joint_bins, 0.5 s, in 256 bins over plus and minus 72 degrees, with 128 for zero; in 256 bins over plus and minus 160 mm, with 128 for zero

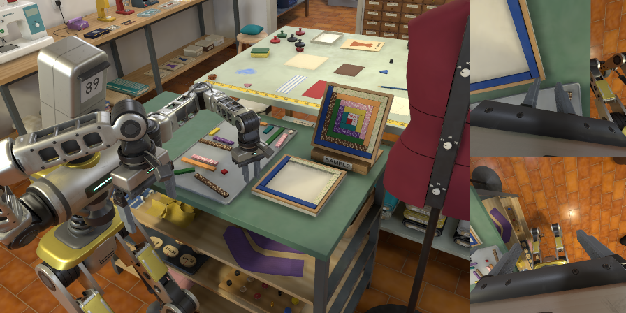R joints 150 17 -119 79 -35 98 -130, 394 -86 369, 0 0 -100, 0 -100 0, 110. L joints 85 96 -81 123 92 -93 1, 304 410 88, 0 1 -100, -43 -90 -1, 29. Torso joints 321. Base. Camera 941 -502 927, -50 66 -56, 82 56 -8

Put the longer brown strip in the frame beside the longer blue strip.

128 128 128 128 128 128 128 255 135 137 122 144 129 129 153 68 128 128 128 128
